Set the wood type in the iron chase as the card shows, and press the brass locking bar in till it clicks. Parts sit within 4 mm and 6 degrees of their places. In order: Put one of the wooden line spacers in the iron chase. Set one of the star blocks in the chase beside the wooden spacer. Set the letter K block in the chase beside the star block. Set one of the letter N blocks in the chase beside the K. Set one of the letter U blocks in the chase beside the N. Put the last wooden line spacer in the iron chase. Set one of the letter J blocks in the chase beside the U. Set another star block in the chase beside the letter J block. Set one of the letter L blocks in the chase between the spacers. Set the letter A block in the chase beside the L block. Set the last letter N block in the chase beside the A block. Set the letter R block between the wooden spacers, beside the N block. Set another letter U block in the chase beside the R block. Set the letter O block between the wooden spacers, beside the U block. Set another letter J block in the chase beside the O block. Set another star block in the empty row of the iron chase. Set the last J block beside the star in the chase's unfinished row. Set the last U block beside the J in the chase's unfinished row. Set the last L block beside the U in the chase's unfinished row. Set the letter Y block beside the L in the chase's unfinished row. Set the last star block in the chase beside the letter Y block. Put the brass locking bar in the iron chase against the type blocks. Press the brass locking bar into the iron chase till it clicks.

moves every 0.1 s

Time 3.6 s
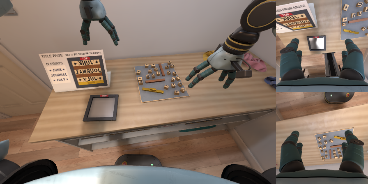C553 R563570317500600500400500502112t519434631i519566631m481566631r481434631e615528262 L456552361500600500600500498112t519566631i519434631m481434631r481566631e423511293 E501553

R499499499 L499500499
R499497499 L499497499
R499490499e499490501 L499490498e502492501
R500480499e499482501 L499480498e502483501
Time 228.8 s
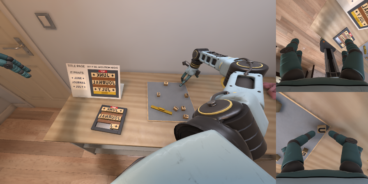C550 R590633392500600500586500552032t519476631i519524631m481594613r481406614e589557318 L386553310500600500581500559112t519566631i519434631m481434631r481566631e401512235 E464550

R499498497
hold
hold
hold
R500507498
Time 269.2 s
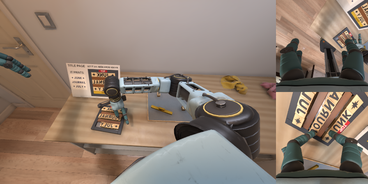C550 R468632325499600500457499590033t519476631i519524631m481594613r481406613e547582330 L387553309500600500581500559112t519566631i519434631m481434631r481566631e401511235 E464550

R553500545500453499500
R553500545500453499500
R553499545500453499500
R553499544500453499500
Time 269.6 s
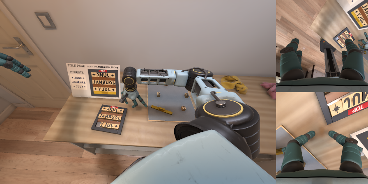C550 R488632343500600500412500547033t519476631i519524631m481594613r481406613e564573330 L387553310500600500581500559112t519566631i519434631m481434631r481566631e401511235 E464550

R553499544500453499500
R553500544500452500500
R553500544500452500500
R553500545501453500500
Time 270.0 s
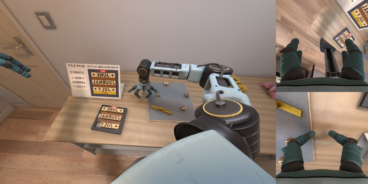C550 R504632357500600499400500500033t519476631i519524631m481594613r481406613e576566327 L387553310500600500581500559112t519566631i519434631m481434631r481566631e401511235 E464550

R552499545501453500500
R552499545501453499500
R552499544501452499500
R552499544501452499500
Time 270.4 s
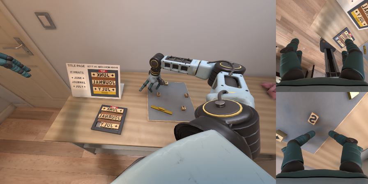C550 R525633375500600499420499440033t519476631i519524631m481594613r481406613e581563324 L387553310500600500581500559112t519566631i519434631m481434631r481566631e401511235 E464550

R552499543501453500500
R548499540501457500500e496497503
R543499536501461500500
R533499528502469499500
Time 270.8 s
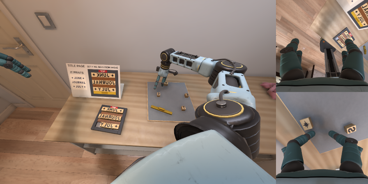C550 R542633389499600499461499408033t519476631i519524631m481594613r481406613e580562325 L387553310500600500581500559112t519566631i519434631m481434631r481566631e401511235 E464550

R524499520502477499500
R513499510501487499500
hold
R501499500
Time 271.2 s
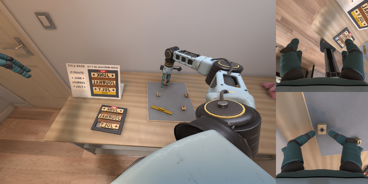C550 R548633395500600499481499402033t519476631i519524631m481594613r481406613e578562326 L387553309500600500581500559112t519566631i519434631m481434631r481566631e401511235 E464550

hold
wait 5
R499498498
hold
R499498498
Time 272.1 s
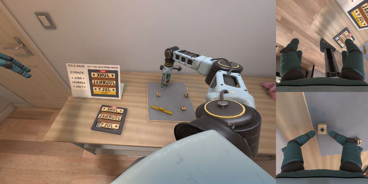C550 R548633395500600500481500402033t519476631i519524631m481594613r481406613e578562326 L387553309500600500581500559112t519566631i519434631m481434631r481566631e401511235 E464550

R499499498
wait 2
R500504498
R500509498
R500514498
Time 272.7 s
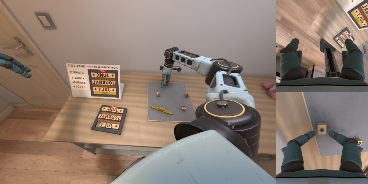C550 R548634395500600500481500402033t519476631i519524631m481594613r481406613e578563326 L387553309500600500581500559112t519566631i519434631m481434631r481566631e401511235 E464550

R499515498
R499513498
R500510498
hold
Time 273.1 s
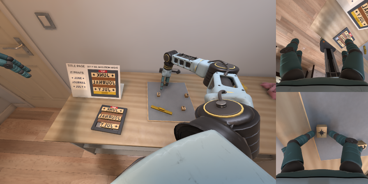C550 R548639394500600500481500402033t519476631i519524631m481594613r481406613e577565326 L387553309500600500581500559112t519566631i519434631m481434631r481566631e401511235 E464550

hold
hold
hold
Rt500506500i500494500
hold
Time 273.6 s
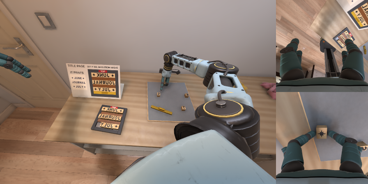C550 R548640394500600500481500402030t519477631i519523631m481594613r481406613e577565326 L387553309500600500581500559112t519566631i519434631m481434631r481566631e401511235 E464550

hold
Rt500502500
Rt500503500i500496500
Rt500505500i500494500
Rt500506500i500493500
Rt500506499i500491499
Rt500506498i500490497
Rt500507496i500492497
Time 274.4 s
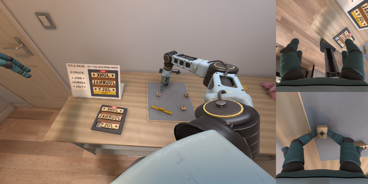C550 R548640395500600500481500402022t519482632i519519633m481594613r481406613e577565326 L387553310500600500581500559112t519566631i519434631m481434631r481566631e401511235 E464550

hold
hold
hold
hold
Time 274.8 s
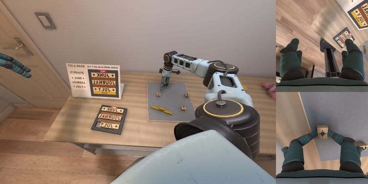C550 R548640395500600500481500402022t519483630i519520632m481594613r481406613e577565326 L387553310500600500581500559112t519566631i519434631m481434631r481566631e401511235 E464550

R499490499
R497480497
R487473489
R474473479
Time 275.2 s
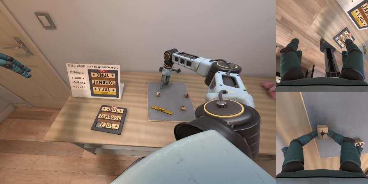C550 R547636394500600500481500402022t519483630i519521632m481594613r481406613e579563325 L387553309500600500581500559112t519566631i519434631m481434631r481566631e401511235 E464550

R459481469
R450490462
R445497459
R443500458
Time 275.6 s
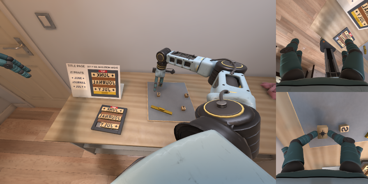C550 R531630383501600501481501402022t519483630i519521632m481594613r481406613e580562325 L387553310500600500581500559112t519566631i519434631m481434631r481566631e401512235 E464550

R443500457499499500500
R442500457e483508509
R443500456
R443500457500499501500
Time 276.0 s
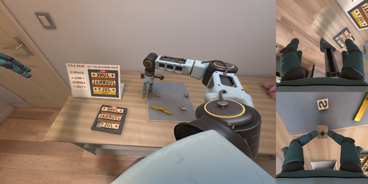C550 R514631370501600500481501402022t519483630i519521632m481594613r481406613e575564327 L387553310500600500581501559112t519566631i519434631m481434631r481566631e401511235 E464550

R443500457
R443500458
R443500458
R443500458
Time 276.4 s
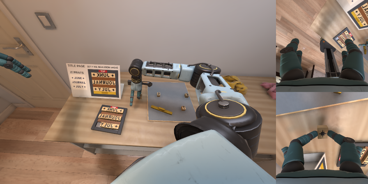C550 R494631356501600501482501402022t519483630i519521632m481594613r481406613e565570331 L387553310500600500581500559112t519566631i519434631m481434631r481566631e401511235 E464550

R444500457
R444500457500499500500
R444501457e448512503
R444500458
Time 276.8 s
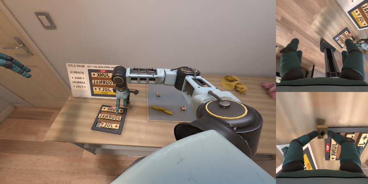C550 R475631341501600501482501402022t519483630i519521632m481594613r481406613e548575333 L387553310500600500581500559112t519566631i519434631m481434631r481566631e401511235 E464550

R444500458500499501500
R444500458
R444500458
R445500459
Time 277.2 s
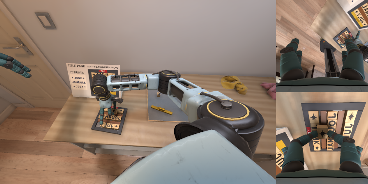C550 R455632327501600500483501401022t519483630i519521632m481594613r481406613e529578331 L387553309500600500581500559112t519566631i519434631m481434631r481566631e401511235 E464550

R449500461500499501500
R454500465
R464500472
R474500480
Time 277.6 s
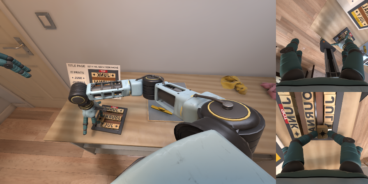C550 R436632314501600500484501401022t519483630i519521632m481594613r481406613e512579324 L387553309500600500581500559112t519566631i519434631m481434631r481566631e402511235 E464550

R486500488
hold
hold
hold
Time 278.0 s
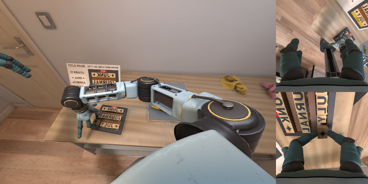C550 R432632311501600500484501401022t519483630i519521632m481594613r481406613e508579322 L387553309500600500581500559112t519566631i519434631m481434631r481566631e402511235 E464550

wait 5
R502500500
hold
R502500500
hold
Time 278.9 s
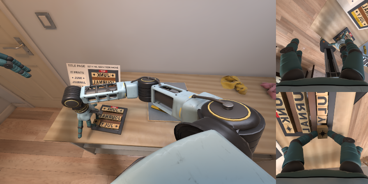C550 R433632311500600500484500401022t519483630i519521632m481594613r481406613e508579322 L387553309500600500581500559112t519566631i519434631m481434631r481566631e401511235 E464550

hold
R501504500
R502509501500501500500
R502512501
R502511500
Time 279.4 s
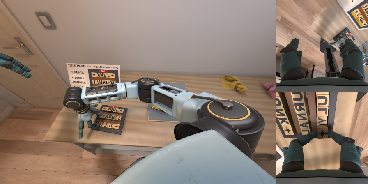C550 R433635311500600500484500401022t519483630i519521632m481594613r481406613e509580322 L387553309500600500581500559112t519566631i519434631m481434631r481566631e401511235 E464550

R503507499
R505504499
R505504499
R503505499
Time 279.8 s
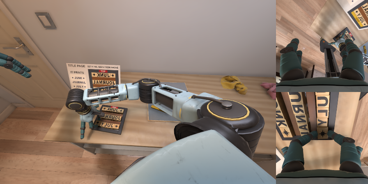C550 R434637311500600500483500401022t519483630i519521632m481594613r481406613e510581322 L387553309500600500581500559112t519566631i519434631m481434631r481566631e402511235 E464550

R502507499
R501507499
R502506500
R502503500
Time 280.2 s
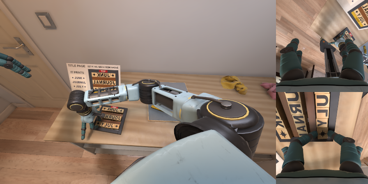C550 R434639311500600500483500401022t519483630i519521632m481594613r481406613e510582321 L387553309500600500581500559112t519566631i519434631m481434631r481566631e402511235 E464550

hold
hold
Rt500493500i500504500
Rt500488500i500507500
Rt500488500i500508500
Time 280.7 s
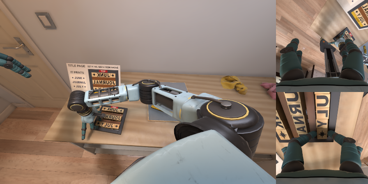C550 R434640311500600500483500401030t519477630i519523632m481594613r481406613e510582321 L387553309500600500581500559112t519566631i519434631m481434631r481566631e402511235 E464550

Rt500495500i500503500
Rt500502501i500499500
Rt500505501i500497499
hold
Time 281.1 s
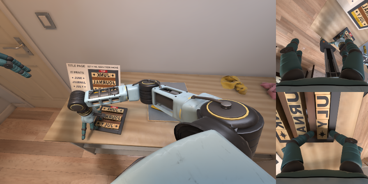C550 R434640311500600500483500401036t519474631i519526632m481594613r481406613e510582321 L387553309500600500581500559112t519566631i519434631m481434631r481566631e401511235 E464550

hold
hold
R501489499
R504480500500502500500
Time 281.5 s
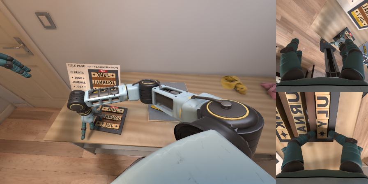C550 R434638311500600500483500401032t519476631i519524631m481594613r481406613e510582321 L387553309500600500581500559112t519566631i519434631m481434631r481566631e401511235 E464550

R520478505500510500500
R538483510500519500500e534498518
R555490514500526500500
R564495517499531500500
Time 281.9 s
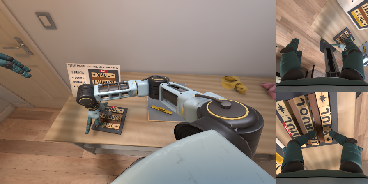C550 R447633315499600501462501408032t519476631i519524631m481594613r481406613e520581327 L387553309500600500581500559112t519566631i519434631m481434631r481566631e402511235 E464550

R568498518499533500500
R569500518499534499500
R568501517500533499500
R568501517500534498500
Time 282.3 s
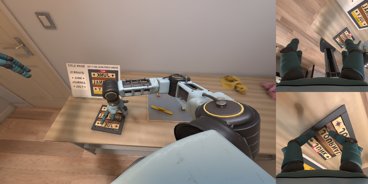C550 R470632321499600501429500430032t519476631i519524631m481594613r481406613e543582330 L387553309500600500581500559112t519566631i519434631m481434631r481566631e401511235 E464550

R568501517499534499500
R568500517499534499500
R569500518499534499500
R568500518500534499500
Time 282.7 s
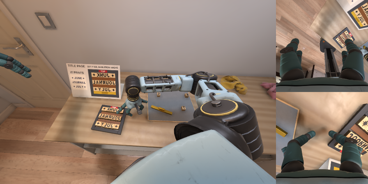C550 R490633326499600500409499459032t519476631i519524631m481594613r481406613e567577327 L387553310500600500581500559112t519566631i519434631m481434631r481566631e401511235 E464550

R568500518500534499500
R568500517500533499500
R568500517499533499500
R566500517500533499500
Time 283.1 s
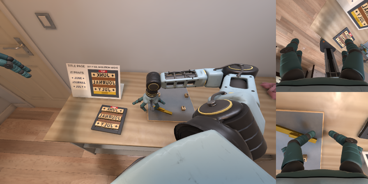C550 R516633334499600500400499503032t519476631i519524631m481594613r481406613e587561319 L387553310500600500581500559112t519566631i519434631m481434631r481566631e401512235 E464550

R561499516500531499500
R554499514500527499500
R543499510500521500500
R531499507500515500500
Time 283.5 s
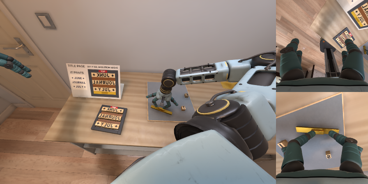C550 R534633339500600500406499534032t519476631i519524631m481594613r481406613e596545311 L387553310500600500581500559112t519566631i519434631m481434631r481566631e401512235 E464550

R518499503500509500500e505491491
hold
hold
hold
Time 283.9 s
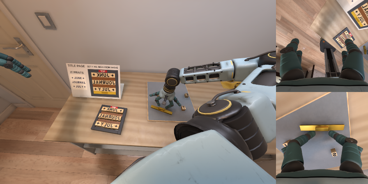C550 R537633339500600500408500539032t519476631i519524631m481594613r481406613e597542308 L387553310500600500581500559112t519566631i519434631m481434631r481566631e401512235 E464550

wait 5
R499499498
hold
hold
hold
R499500499t500492500i500507500
hold
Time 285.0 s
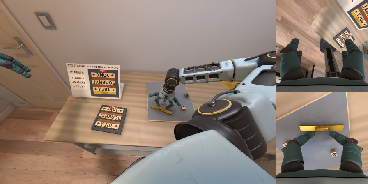C550 R537633339500600500408500539035t519474631i519526631m481594613r481406613e597542308 L387553310500600500581500559112t519566631i519434631m481434631r481566631e401512235 E464550

Rt500494500
hold
hold
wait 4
R500507499
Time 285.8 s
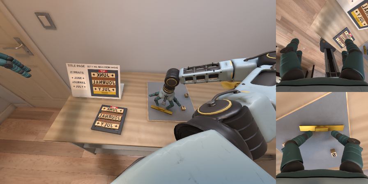C550 R537633339500600500408500539046t519469631i519531631m481594613r481406613e597542308 L387553310500600500581500559112t519566631i519434631m481434631r481566631e401512235 E464550

R500514499
R500518499
R500516499
R500510498
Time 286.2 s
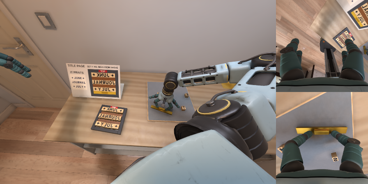C550 R537639339500600500408500539046t519469631i519531631m481594613r481406613e596545310 L387553310500600500581500559112t519566631i519434631m481434631r481566631e401512235 E464550

hold
hold
hold
hold
Rt500506500i500495500
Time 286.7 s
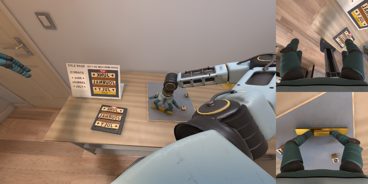C550 R537639339500600500408500539046t519469631i519531631m481594613r481406613e596545310 L387553310500600500581500559112t519566631i519434631m481434631r481566631e401512235 E464550

hold
hold
Rt500503500
Rt500504500i500497500
Rt500505499i500495499
Rt500505499i500494499
Rt500505499i500492498
hold
Ri500491498
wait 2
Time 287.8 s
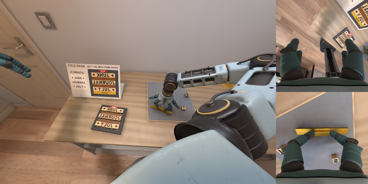C550 R537639339500600500408500539036t519474631i519526631m481594613r481406613e596545310 L387553310500600500581500559112t519566631i519434631m481434631r481566631e401512235 E464550

R499490499
R497480498500499500500
R485473493
R470472487500497500500
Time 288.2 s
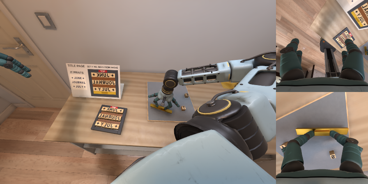C550 R534633338500600500407500538036t519474631i519526631m481594613r481406613e596544309 L386553310500600500581500559112t519566631i519434631m481434631r481566631e401512235 E464550

R455481481500496500500
R444490478500496500500
R438498475500496500500
R436499474500495500500
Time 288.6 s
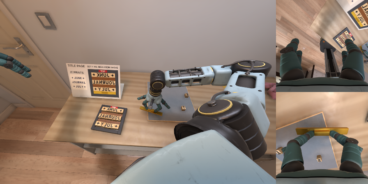C550 R515630331500600500406500533036t519474631i519526631m481594613r481406613e590556317 L387553310500600500581501559112t519566631i519434631m481434631r481566631e401512235 E464550

R435500473500495500500
R435500473500495500500e442551525
R435500473500495501500
R436500473500495501500
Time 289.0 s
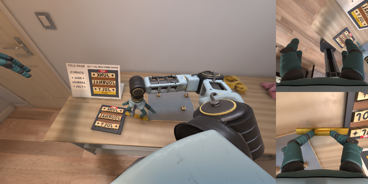C550 R496631323501600500404501528036t519474631i519526631m481594613r481406613e571575326 L387553310500600500581501559112t519566631i519434631m481434631r481566631e401511235 E464550

R436500473500495501500
R436500473501495501500
R436500473501495501500
R437500474501495501500
